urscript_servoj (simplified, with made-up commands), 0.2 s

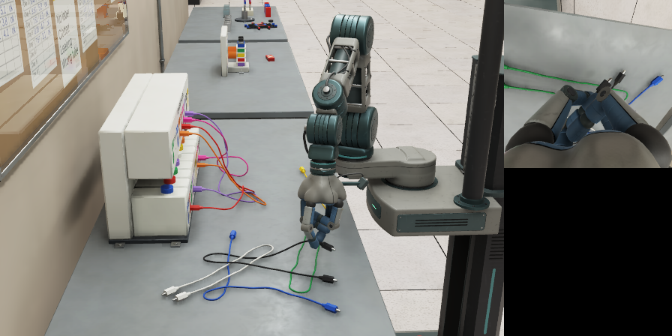R joints -3 -62 7 128 -3 35 18, 355 326 61, 3 18 -98, 65 74 15, 0, tips 0 7 149, -23 0 94, 0 22 157, 16 0 121. Torso joints 575. Base. Camera 565 1698 789, -3 -93 -37, -100 4 -1
servoj([-0.0516, -1.0822, 0.1186, 2.2275, -0.0579, 0.6194, 0.3150])
rq_move(255)
set_thumb([0.000, 0.007, 0.149])
set_index([-0.023, 0.000, 0.094])
set_middle([0.000, 0.022, 0.157])
set_ring([0.016, 0.000, 0.121])
set_torso([0.575])
set_base([0.000, 0.000, 0.0000])

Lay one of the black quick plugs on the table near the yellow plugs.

servoj([0.0013, -1.0676, 0.0708, 2.2729, -0.0734, 0.6274, 0.3522])
set_thumb([0.000, 0.015, 0.144])
set_index([-0.024, 0.000, 0.098])
set_middle([0.000, 0.006, 0.148])
set_ring([0.024, 0.000, 0.105])
set_base([0.000, 0.000, -0.0003])
